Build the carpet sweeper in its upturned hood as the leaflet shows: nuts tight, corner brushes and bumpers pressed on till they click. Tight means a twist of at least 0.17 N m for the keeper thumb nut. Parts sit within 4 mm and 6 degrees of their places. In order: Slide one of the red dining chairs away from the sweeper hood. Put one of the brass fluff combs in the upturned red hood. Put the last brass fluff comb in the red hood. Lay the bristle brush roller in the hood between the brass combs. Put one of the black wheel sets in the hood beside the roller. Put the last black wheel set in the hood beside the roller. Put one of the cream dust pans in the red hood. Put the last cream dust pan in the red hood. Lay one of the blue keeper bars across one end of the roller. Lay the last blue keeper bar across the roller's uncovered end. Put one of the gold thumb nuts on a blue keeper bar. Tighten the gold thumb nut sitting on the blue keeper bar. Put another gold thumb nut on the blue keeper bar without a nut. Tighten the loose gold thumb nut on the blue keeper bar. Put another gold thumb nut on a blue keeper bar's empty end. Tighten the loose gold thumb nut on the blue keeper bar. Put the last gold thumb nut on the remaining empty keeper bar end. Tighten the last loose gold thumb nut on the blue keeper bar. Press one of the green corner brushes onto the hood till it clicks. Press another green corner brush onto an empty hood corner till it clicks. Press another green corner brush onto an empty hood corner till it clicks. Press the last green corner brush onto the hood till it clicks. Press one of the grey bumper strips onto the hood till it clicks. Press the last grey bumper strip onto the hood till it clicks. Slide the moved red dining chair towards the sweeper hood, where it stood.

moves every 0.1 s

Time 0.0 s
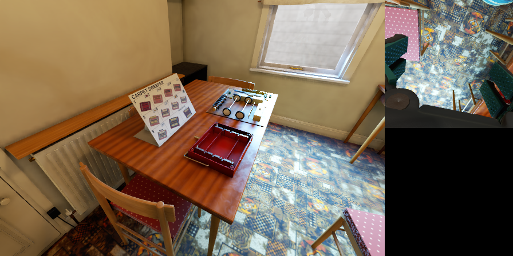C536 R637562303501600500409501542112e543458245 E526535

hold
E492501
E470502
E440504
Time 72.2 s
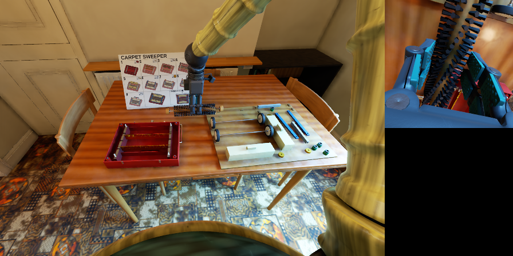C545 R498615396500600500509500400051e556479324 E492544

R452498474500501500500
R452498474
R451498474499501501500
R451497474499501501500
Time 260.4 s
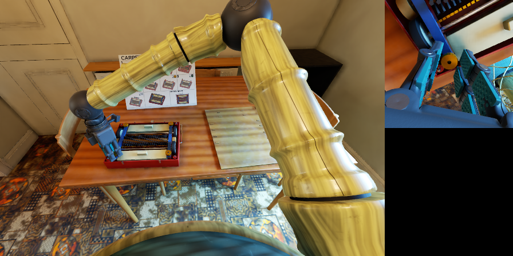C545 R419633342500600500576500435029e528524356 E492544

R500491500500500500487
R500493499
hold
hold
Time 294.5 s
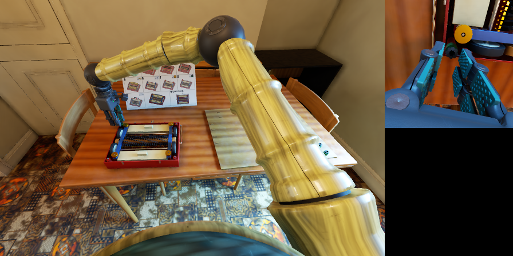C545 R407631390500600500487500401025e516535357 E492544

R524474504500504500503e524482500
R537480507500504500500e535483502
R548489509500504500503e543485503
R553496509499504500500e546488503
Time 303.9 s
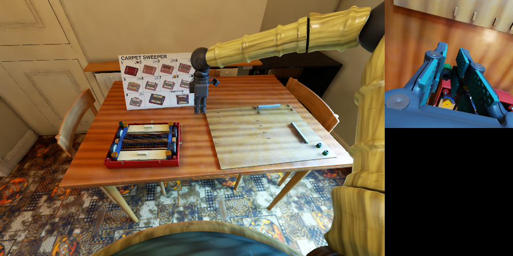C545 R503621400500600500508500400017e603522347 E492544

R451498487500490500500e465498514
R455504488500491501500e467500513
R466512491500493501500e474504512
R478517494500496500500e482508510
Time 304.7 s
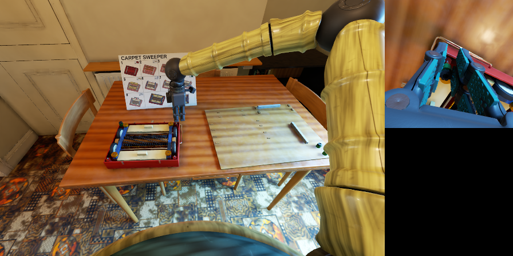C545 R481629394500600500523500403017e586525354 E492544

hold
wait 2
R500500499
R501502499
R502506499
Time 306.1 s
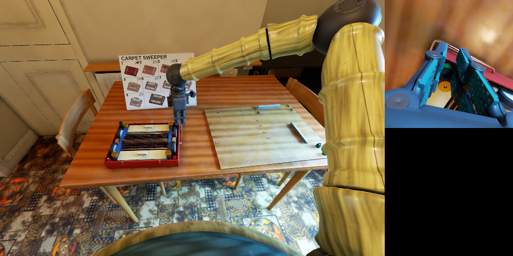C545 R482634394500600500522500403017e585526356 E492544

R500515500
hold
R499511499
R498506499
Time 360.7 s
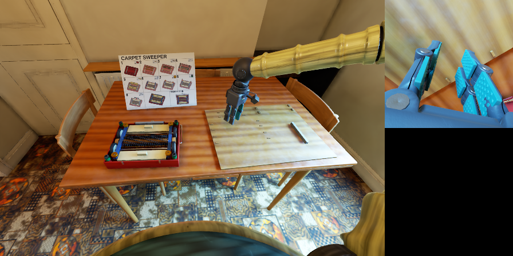C545 R547626391499600501427500432036e636521323 E492544

R555501498499512499500e535513470
R556501498499512499500e533514470
R556501498500512499500e531516469
R555501498500512499500e530518468
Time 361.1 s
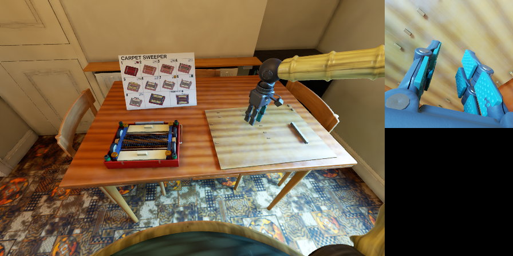C545 R572627390499600500415500447036e652528309 E492544

R555500498500513499504e528520469
R556500499500513499500e527522469
R556501498499512499506e525524470
R556501498499512499500
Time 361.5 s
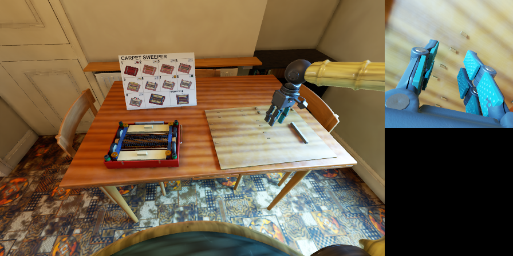C545 R596627390499600500407499464042e665539294 E492544

R555501498500512499500
R556501498500511498500
R553503498500510498500e516530476
R546506499500510499500e515538479
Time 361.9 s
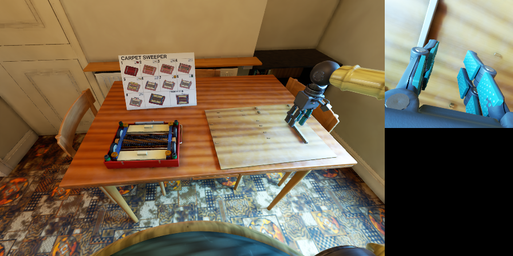C545 R620628389499600501402499480042e674552282 E492544

R536509499499510499503e511536486
R521509499499506499500
R508507500500502498500
R500502500
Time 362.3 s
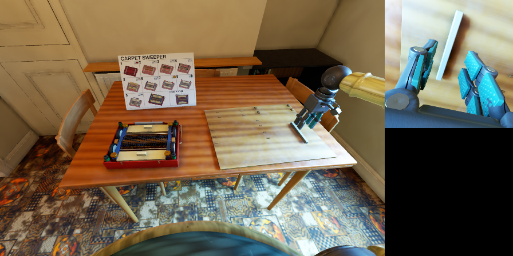C545 R629633388499600500401499489045e675563277 E492544

hold
hold
hold
hold
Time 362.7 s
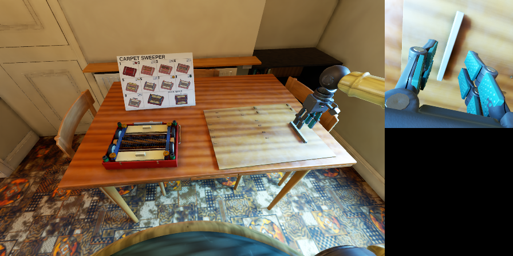C545 R628633388500600500401500489045e673562278 E492544

R499499500500501500500
hold
hold
hold
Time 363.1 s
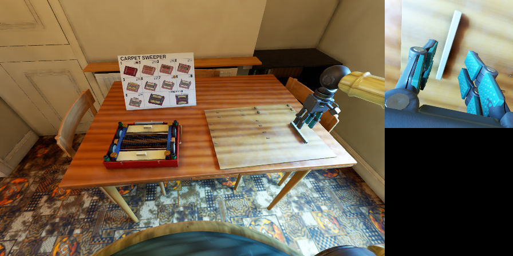C545 R629632388501600500400501490045e676562278 E492544

hold
R503503500
hold
R501501500
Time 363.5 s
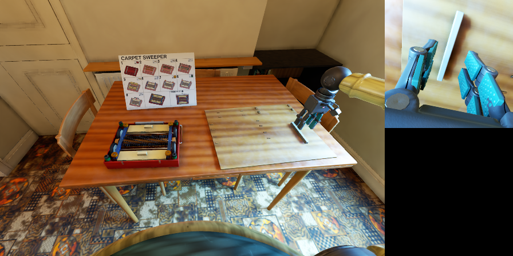C545 R631633389500600500400500490045e677563278 E492544

hold
hold
hold
hold
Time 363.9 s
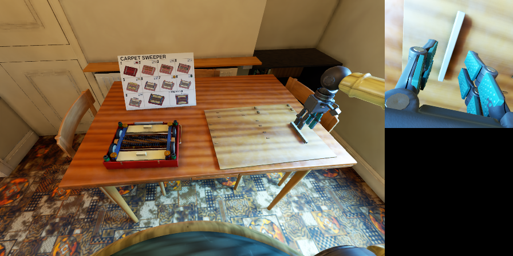C545 R630633389500600500400500490045e675562278 E492544

hold
hold
hold
hold
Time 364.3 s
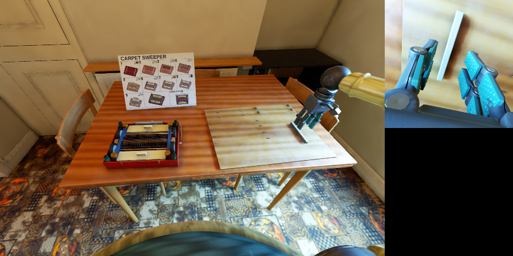C545 R630632389500600500400500490045e676562278 E492544

hold
hold
R500500500
hold
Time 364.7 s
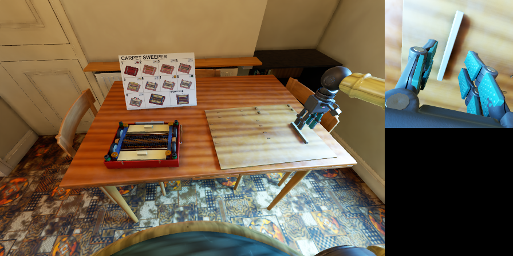C545 R631633389500600500400500490045e677563278 E492544

R499499499
hold
hold
hold
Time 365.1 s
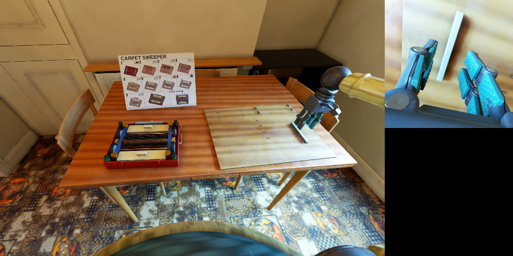C545 R630633388500600500400500490045e676563278 E492544

R498504501500499500489
R499509501500499500479
R500514501
R500516500
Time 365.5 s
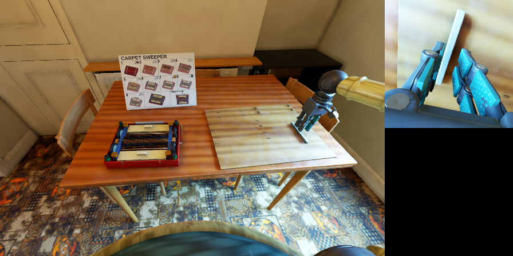C545 R631637389500600500401500489024e677562279 E492544

R500516500
R500514500
R499511500
R499507500
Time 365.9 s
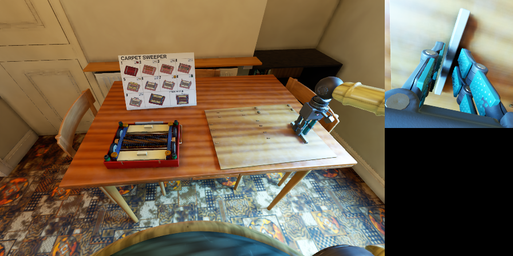C545 R631643389500600500401500489024e676562280 E492544

R499503500
hold
hold
R499499499500500500476
hold
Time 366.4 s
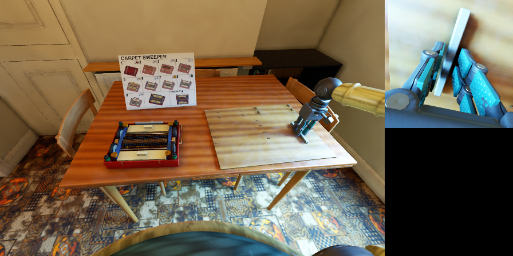C545 R631644389500600500401500489023e676562280 E492544

R499500500
hold
hold
hold
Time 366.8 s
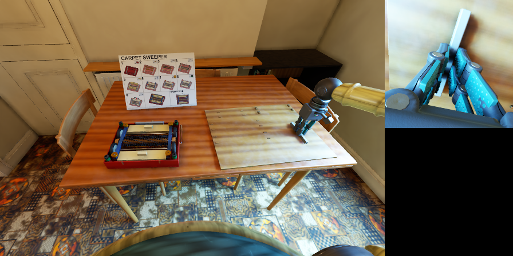C545 R631644389500600500401500489011e676562280 E492544

hold
hold
R499492500500499500500
R497483499500497500500
R485475496500492500500
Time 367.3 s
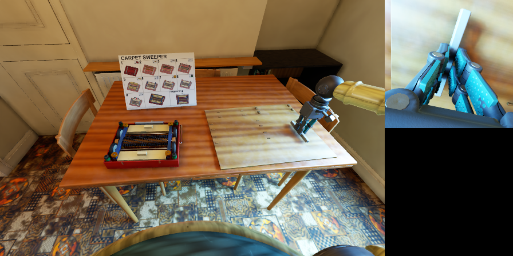C545 R630641389500600500401500487011e676562279 E492544

R471472492500488499500
R457477490500488499500e496488507
R448485487500488500500e494484510
R445492486500488500500e492480513
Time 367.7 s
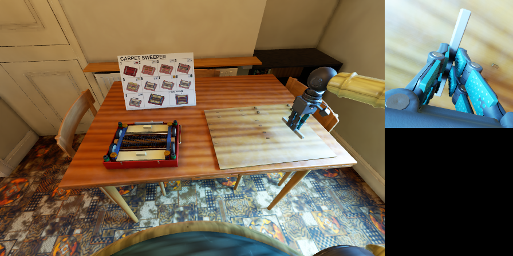C545 R612632384501600500405501470011e672556282 E492544

R445494486500489500500
R445496486500489501500
R446495486500488501500e487479518
R448496485499488501500e485478520
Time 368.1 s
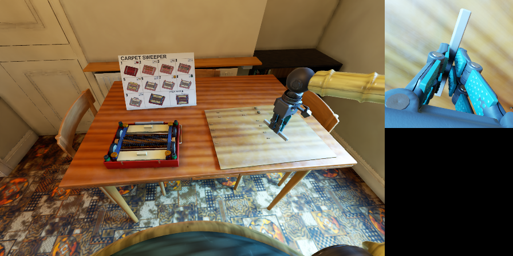C545 R590629378502600501412502453011e668544291 E492544

R449497486499488502500e482477523
R449498487500488502500e479477525
R447496487500488501500e476476527
R446494486500488501500e473476528
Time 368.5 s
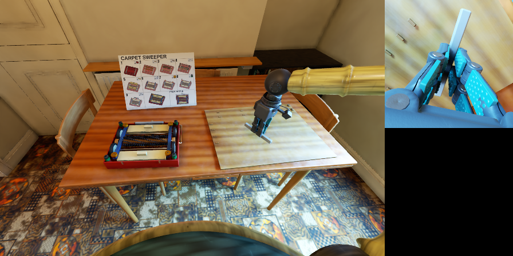C545 R568628372501600500422501438011e658532302 E492544

R446495486500488501500e470477529
R447496486500489501500e468478529
R446496486500489501500e466480530
R446495486500488501500e464481530
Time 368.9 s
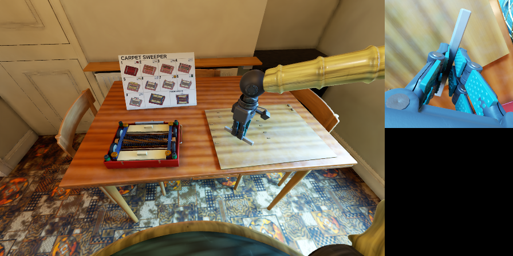C545 R544626365501600501434501425011e643522315 E492544

R446495486500488501500e462482529
R446496487499488501500e460485529
R447496486499488501500e458485527
R446495487500488501500e456486526
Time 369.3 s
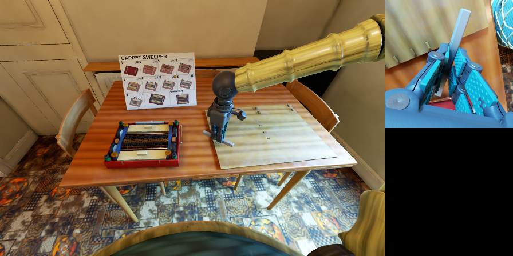C545 R521624358501600500449501414011e625513327 E492544

R446495486500488501500e455488525
R446496486500488501500e454490523
R446496487500488501500e453492522
R446495487500488501500e453493520
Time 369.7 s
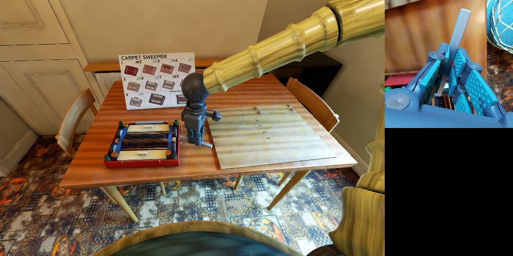C545 R498622352502600501466501406011e603508338 E492544

R446495487499489501500e452495518
R446496486499489501500e452496517
R446496487500488501500e451498515
R446496486500488501500e451499513
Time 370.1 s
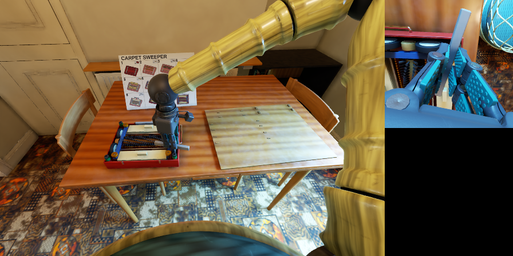C545 R475621346501600500483501401011e581506345 E492544

R447496486500489501500e452501511
R448500488500489501500e452504511
R452505488500489501500e454507510
R463513491500492501500e463510509
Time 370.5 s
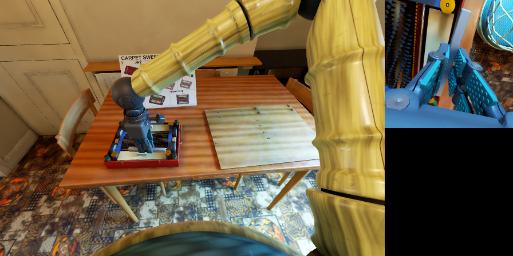C545 R453621339501600500500500400011e559507349 E492544

R476518494500495501500e473512508
R488517498500497501500
R496514500
R499507500
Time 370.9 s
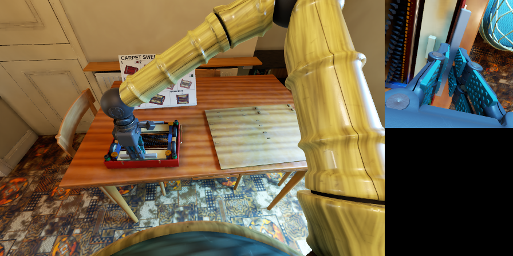C545 R446628338501600500505500400011e551511351 E492544

R500502500
hold
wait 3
R499499500
hold
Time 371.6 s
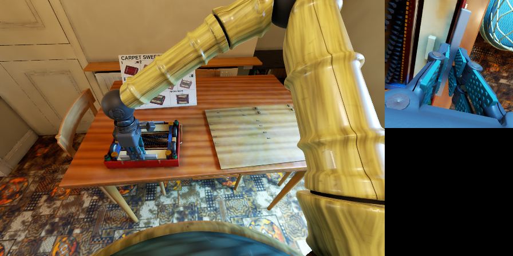C545 R446629338501600500505500400011e550511352 E492544

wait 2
R500501500
R501503501
R501505501
R501505501
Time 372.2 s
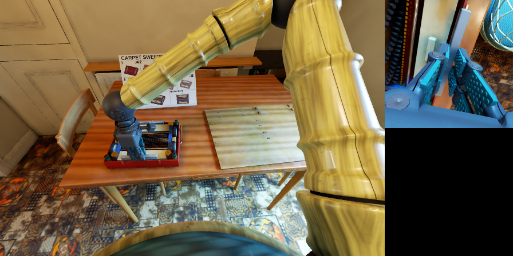C545 R447630338501600500505500400011e550512352 E492544

R500505500
R500505500
R500506500
R500506500
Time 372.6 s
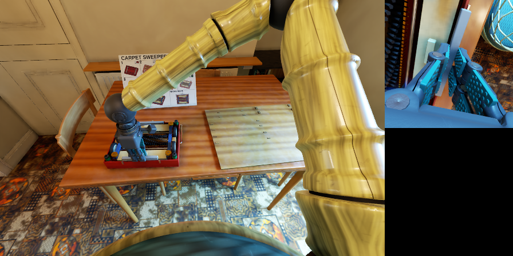C545 R447632338501600500505500400011e549512352 E492544

R500505500
R500505500e500506504
R500506500e500506504
R500506500
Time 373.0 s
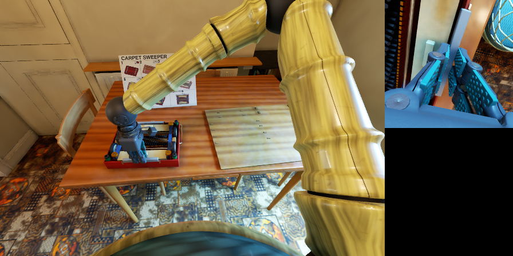C545 R447635338500600500506500400011e549515354 E492544

R500505500500500500500
R500505500
hold
R500502500
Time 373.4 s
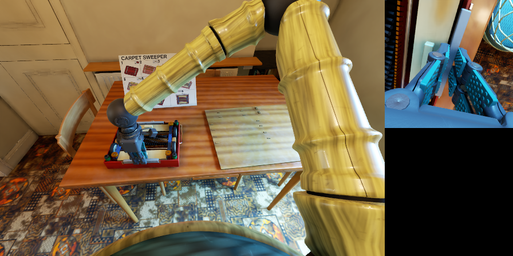C545 R447637338501600500506500400011e548515354 E492544

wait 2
R500504500
R500507500
R500511500
R500514500
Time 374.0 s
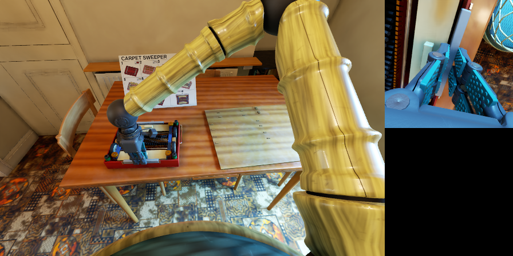C545 R447637339501600500506500400011e548515354 E492544

hold
hold
R500508500
R500504500
R500501500
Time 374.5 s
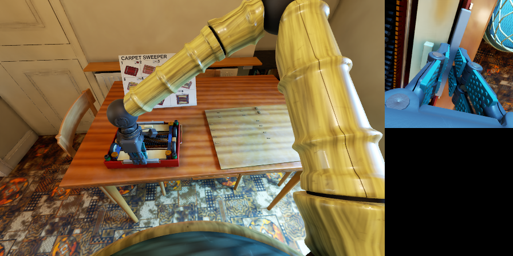C545 R447637338501600500505500400011e548515354 E492544

R500499500
hold
hold
R500499500500500500510
R500499500500500500508
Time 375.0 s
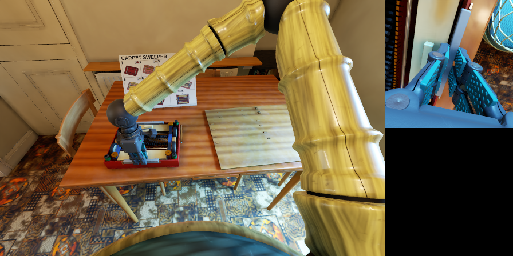C545 R447637338501600500505500400016e548515354 E492544

hold
hold
R500496500e503501500
R500488500e506497498
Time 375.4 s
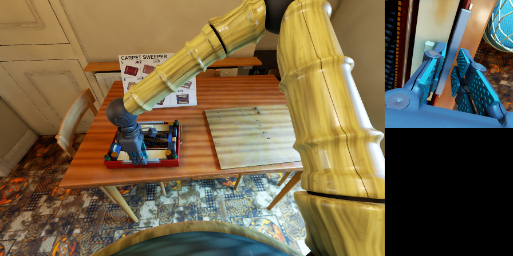C545 R447635338501600500506500400019e548514353 E492544

R500477500e509490495
R500466500e512485492
R504460500500500500506e518483490
R512460502500502500500e524483488
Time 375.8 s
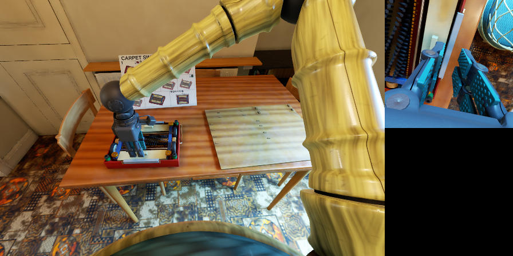C545 R448620338500600500505500400026e554509350 E492544

R521465506500507500506e531484487
R531473509500513500500e537485486
R539481510500516500500e542487485
R546486512500516500503e546490484
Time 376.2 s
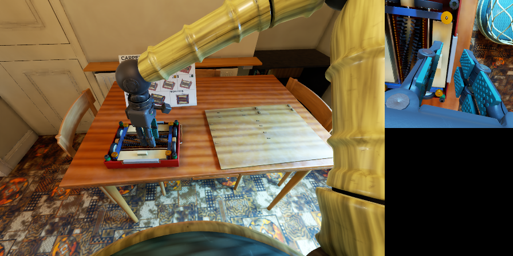C545 R463609343500600501485501401032e571502344 E492544

R549489513499516499505e549494484
R550492514499515499500e549498483
R550495514500515499504e548500482
R551495514500516499500e548501480
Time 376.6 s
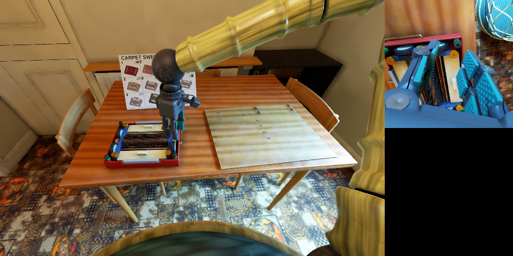C545 R485605349500600500462500407039e593501337 E492544

R551495513500516499503e547502479
R550496514500516499500
R550496514500517500503
R551496514500517500500e544508474
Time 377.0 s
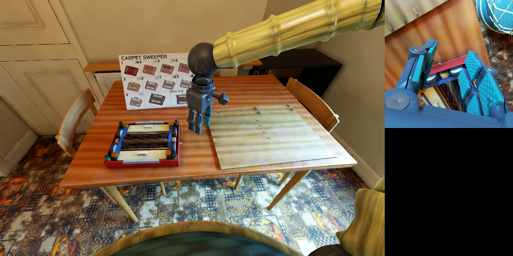C545 R507603355499600500440500420045e614502326 E492544

R551495514500517499503e542511475
R551496514500517499500e539511474
R551496514500517499503e538512473
R551495514500517499500e536514474
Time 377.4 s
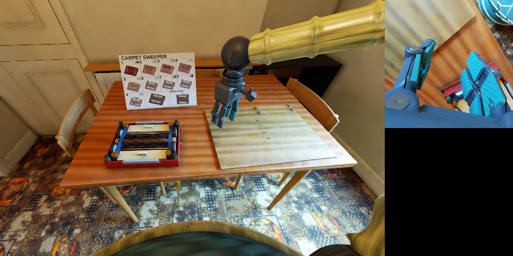C545 R530601362499600500422499438051e633508315 E492544

R551495515500517499503e534515474
R550496515500517499500e531516474
R547496513500515498503e527516476
R541496511500513498500
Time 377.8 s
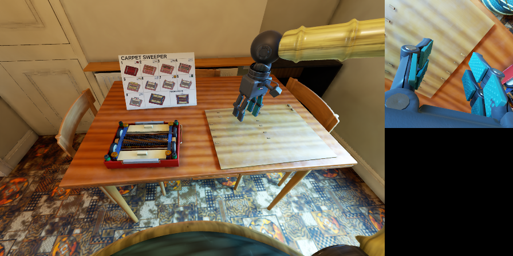C545 R551599368499600500409499458058e648516303 E492544

R531497509500511499500
R520498506500507499500
R510499504500504499500
R503499502
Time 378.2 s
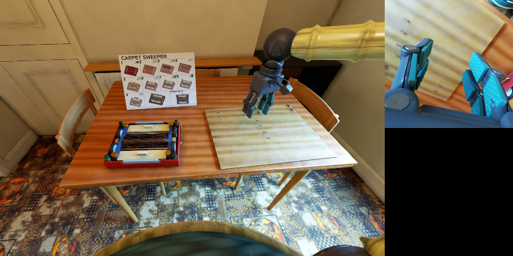C545 R559598370499600500405499467058e654519298 E492544

hold
hold
Re497494500
R499500500e491482496
